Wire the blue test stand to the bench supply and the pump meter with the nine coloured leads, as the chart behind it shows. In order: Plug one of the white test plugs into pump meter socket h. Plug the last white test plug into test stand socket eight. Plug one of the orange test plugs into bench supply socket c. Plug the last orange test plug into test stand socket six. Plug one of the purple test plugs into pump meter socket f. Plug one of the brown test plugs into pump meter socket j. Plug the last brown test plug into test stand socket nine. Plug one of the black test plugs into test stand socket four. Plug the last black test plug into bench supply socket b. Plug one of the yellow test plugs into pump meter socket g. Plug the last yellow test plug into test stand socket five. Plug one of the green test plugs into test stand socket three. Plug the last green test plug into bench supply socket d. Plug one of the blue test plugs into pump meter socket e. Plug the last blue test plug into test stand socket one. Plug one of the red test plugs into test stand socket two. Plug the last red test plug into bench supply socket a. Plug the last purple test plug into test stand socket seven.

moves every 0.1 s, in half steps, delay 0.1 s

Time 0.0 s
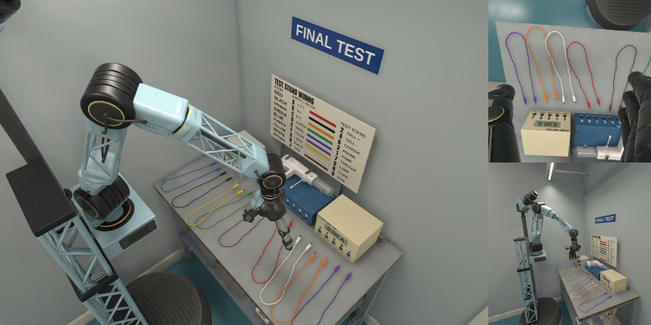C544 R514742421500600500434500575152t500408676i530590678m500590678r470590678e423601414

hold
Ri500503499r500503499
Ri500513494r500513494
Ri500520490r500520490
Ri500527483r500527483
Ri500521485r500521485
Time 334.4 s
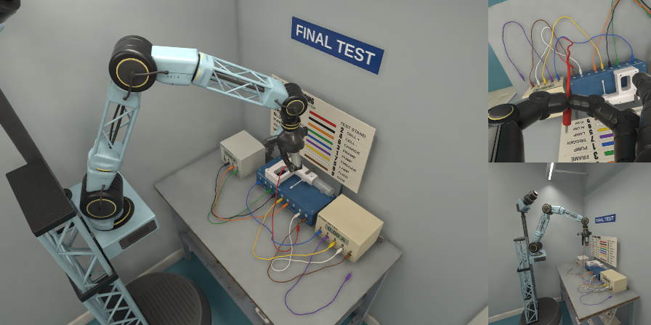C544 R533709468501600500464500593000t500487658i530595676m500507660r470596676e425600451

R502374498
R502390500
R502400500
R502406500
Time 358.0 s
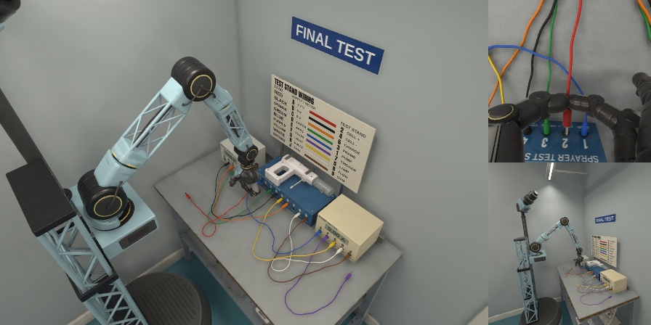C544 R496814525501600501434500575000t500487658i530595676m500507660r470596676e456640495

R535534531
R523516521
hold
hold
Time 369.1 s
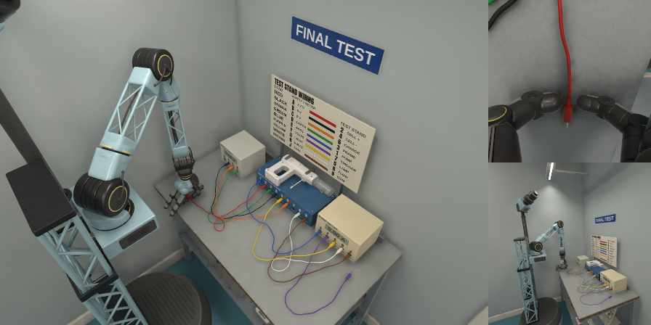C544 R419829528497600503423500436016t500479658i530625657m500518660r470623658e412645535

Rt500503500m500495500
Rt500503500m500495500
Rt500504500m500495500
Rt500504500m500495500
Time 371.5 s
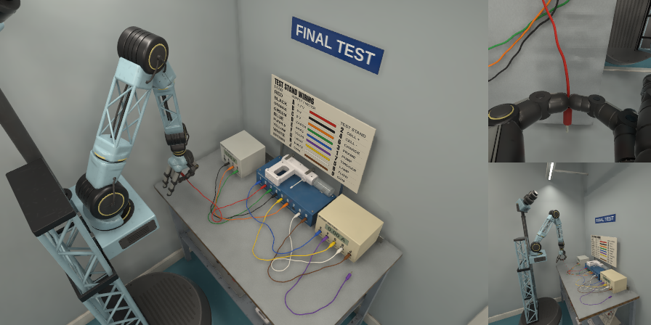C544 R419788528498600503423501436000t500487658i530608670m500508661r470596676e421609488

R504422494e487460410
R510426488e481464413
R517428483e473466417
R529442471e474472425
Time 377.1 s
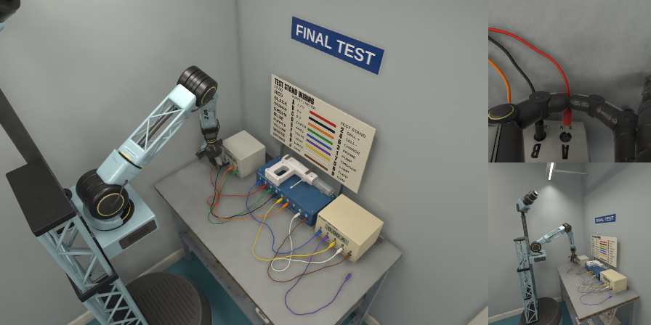C544 R448823584501600501437500578000t500487658i530608670m500507661r470596676e453659517

hold
R502500500i500499500m500488493r500499500
R504500502t500507496m500489493
R506500504i500498501m500490494
R508500506500502500500t500506496i500495503
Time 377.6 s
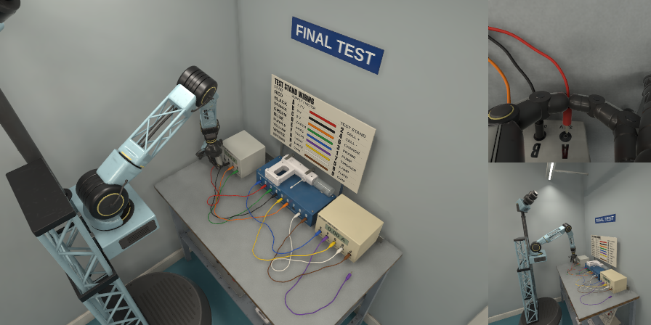C544 R448823584501600501437500578000t500487658i530607671m500507661r470595676e453659517

R510502506i500494503
R508504506m500491495
R508506504t500506497i500497502
R508506506i500496502
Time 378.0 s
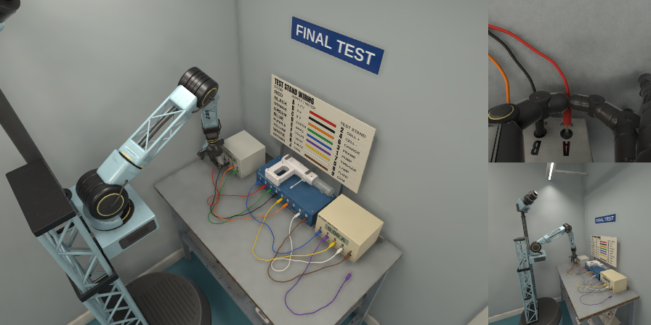C544 R450823585501600501438500578000t500487658i530601674m500507661r470595676e453660517

R508504506
R506502506i500499500
R506498506i500499500
R506494506i500498501
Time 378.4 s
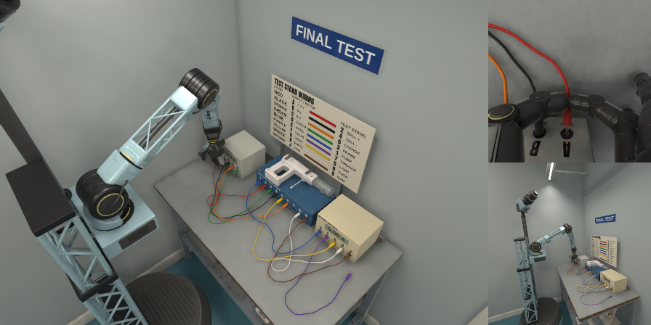C544 R451824586501600501438500579000t500487658i530597675m500507661r470595676e454661517

R506490504i500497501
R506488504
R506488504
R506488506
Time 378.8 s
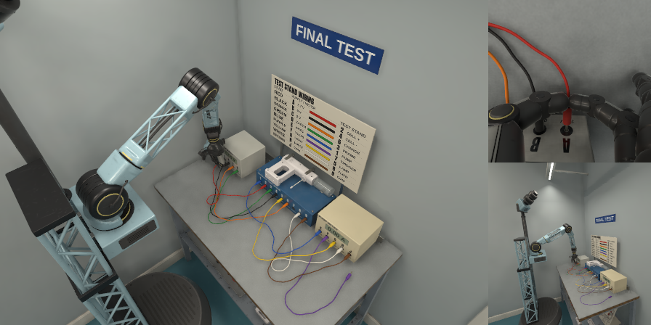C544 R451823586501600501438500579000t500487659i530595676m500508661r470595676e454660516

R506488504
R504492504
hold
hold
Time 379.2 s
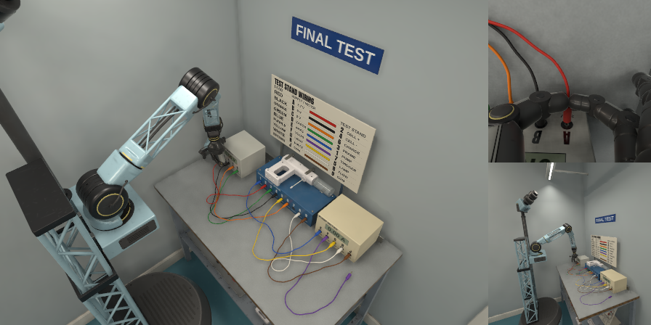C544 R452821587501600501438500578000t500487659i530595676m500508661r470595676e454660516

hold
R502498502500498498500
R504498502502496496500
R506498504504492496500
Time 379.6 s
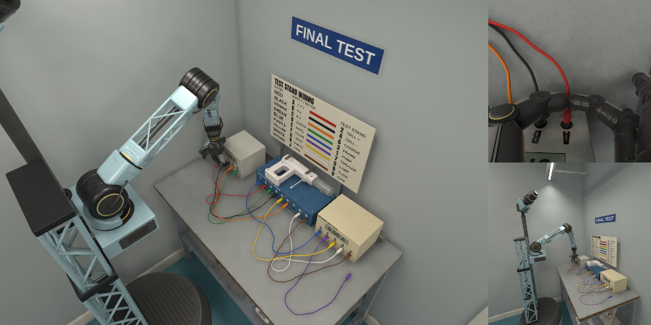C544 R452821587501600501438500578000t500487659i530595676m500508661r470595676e454660516

R508498506506490494500
R512498508506490494500
R512498510506490494500
R514498508504490496500
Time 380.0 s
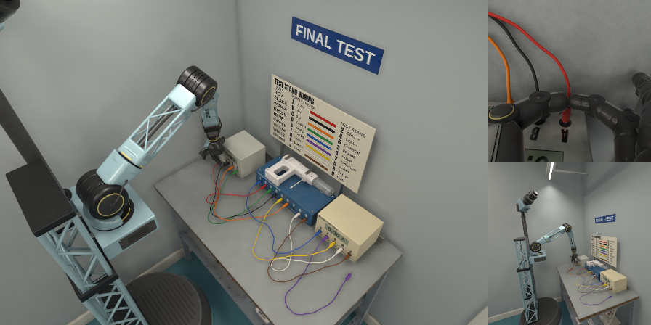C544 R452821587504600504433500574000t500487659i530595676m500508661r470595676e452658517

R514498510
R512498510502498498500
R514500512
R500500500500500500500
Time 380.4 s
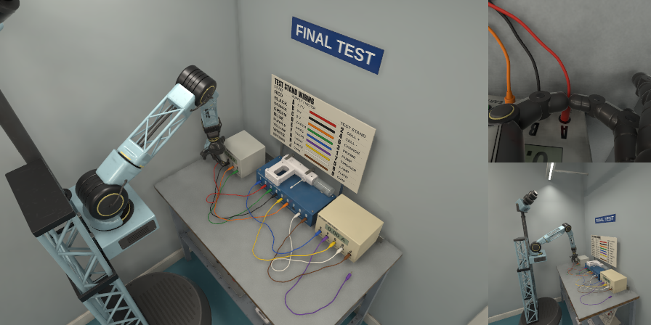C544 R453821588506600506430500572000t500487659i530595676m500508661r470595676e452658517

hold
hold
hold
hold
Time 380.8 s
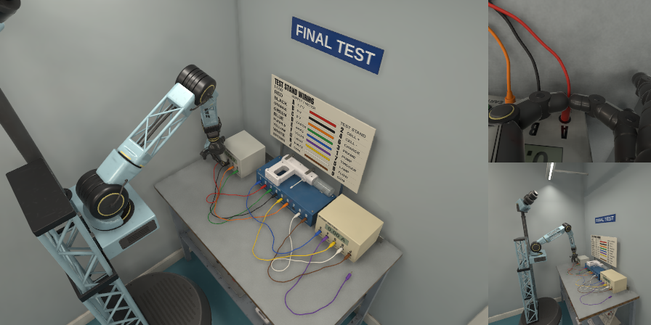C544 R453821588506600505431500572000t500487659i530595676m500508661r470595676e451657517

hold
R500500500
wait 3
Rt500506496i500502499m500491495r500501499
Rt500501497i500512494m500498497r500512494
Rt500494499i500523486m500508498r500523487
Rt500490500i500521486m500512499r500521487
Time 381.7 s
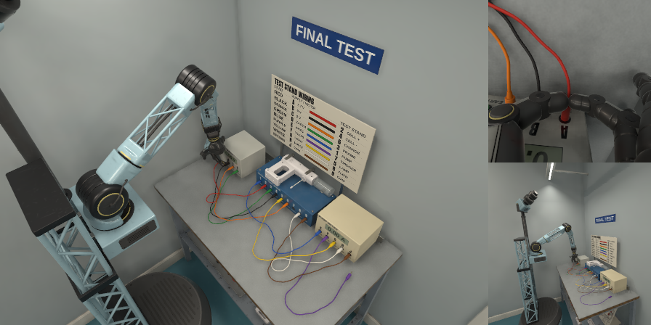C544 R453821588506600505430500572000t500487659i530598675m500508661r470598675e451658517

Rt500490501i500516489m500512501r500516489
Rt500491500i500509493m500507501r500510491
Ri500506495r500507494
Rt500496499
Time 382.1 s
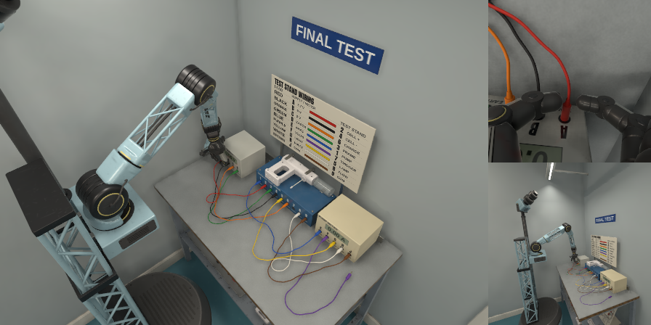C544 R453821588506600505430500572019t500477659i530621660m500520660r470621660e451657517

hold
Rt500499500
R500496498
R496486496t500500501
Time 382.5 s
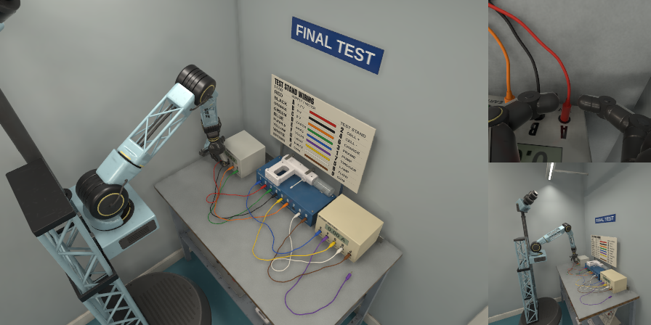C544 R453821588506600505430500572023t500475657i530624657m500521660r470625657e451657517

R494478494502500500500t500501501
Rt500503500
hold
Rt500502500
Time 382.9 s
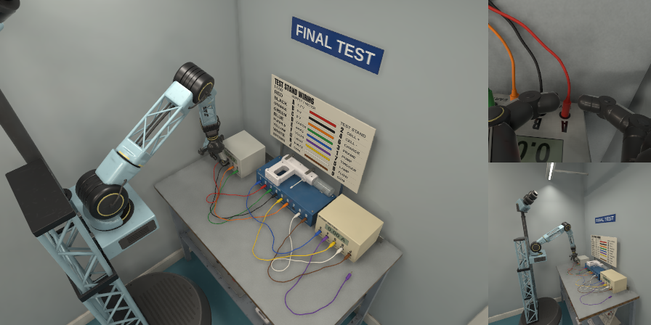C544 R452818587506600506430500572022t500476658i530624657m500521660r470625657e450654516

hold
R500492500
R500476500
R502452498
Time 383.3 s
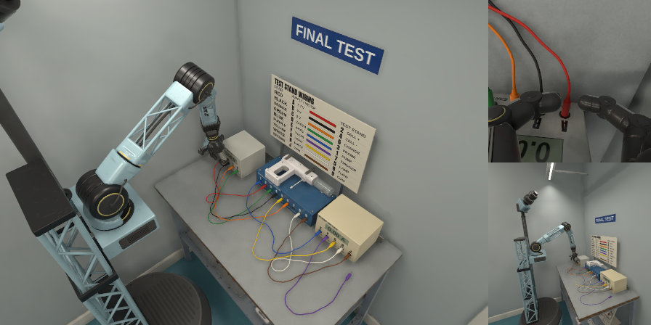C544 R452817587506600506430500572020t500477658i530624657m500521660r470625657e451654516

R506420492502498498500
R517404477
R533408459
R550432436498500502500
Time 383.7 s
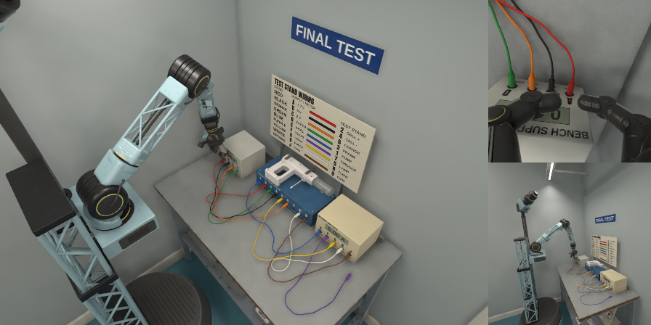C544 R455801584507599508430500571020t500477658i530624657m500521660r470625657e449644508

R564458422e537470415
R573480412498500502500e541482417
R575494406498498502500
R575500408
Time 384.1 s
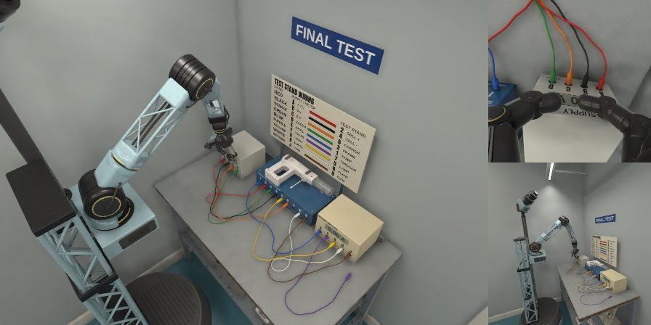C544 R468793568507600507429500571020t500477658i530624657m500521660r470625657e455635491

R573502408
R575500408498498500500
R575500406
R575500408
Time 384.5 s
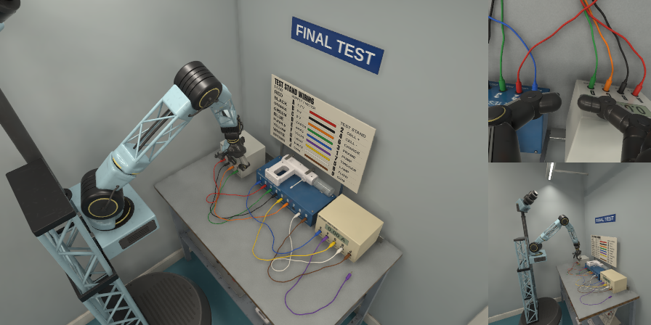C544 R483793549506600506428500569020t500477658i530624657m500521660r470625657e461634476

R575500408500500502500e531506417
R575500408498498502500e531510413
R577500406e527510417
R575500410e522510421
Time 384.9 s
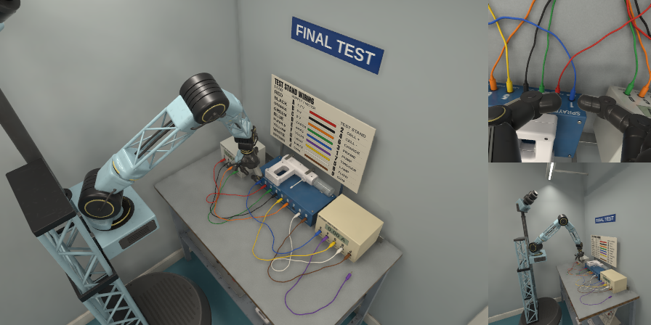C544 R499793530505600506427500568020t500477658i530624657m500521660r470625657e467635459

R573500410500498500500
R573502408
R575500406
R575500408498500500500
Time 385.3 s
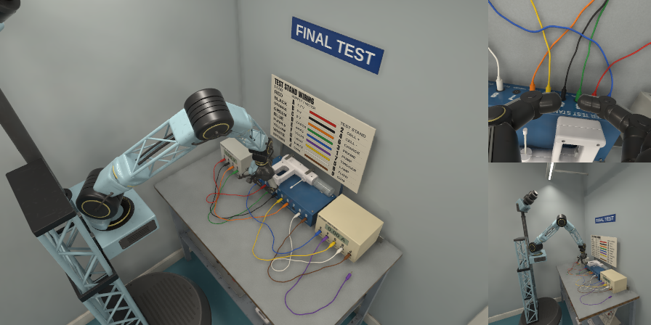C544 R515793511504600506426499568020t500477658i530624657m500521660r470625657e471637443

R575500408498498500500
R575502410
R575500408e512528428
R575500408500498500500
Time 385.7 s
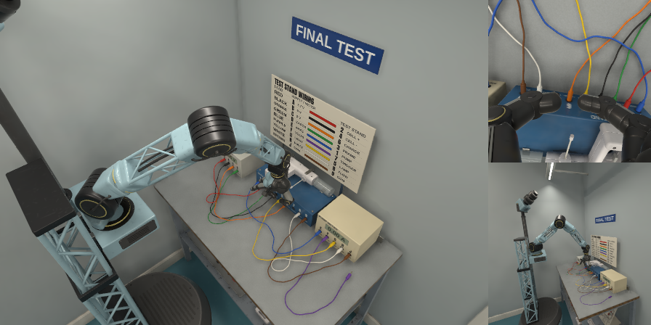C544 R530793492504600505426499567020t500477658i530624657m500521660r470625657e474641428

R575500408
R573502408498498500500
R573500408
R575500408
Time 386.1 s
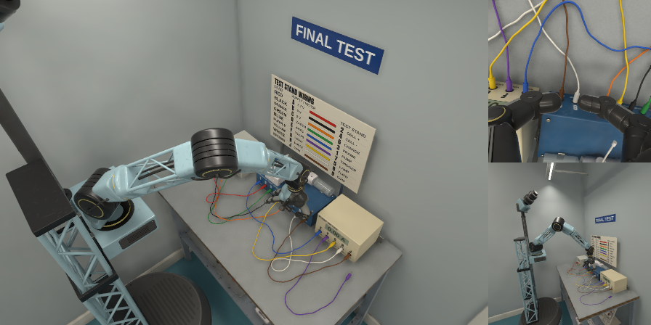C544 R546793473503600505424499566020t500477658i530624657m500521660r470625657e476648414

R577500408e508540448
R575502410498498500500e508544452
R573500410e509544458
R575500410
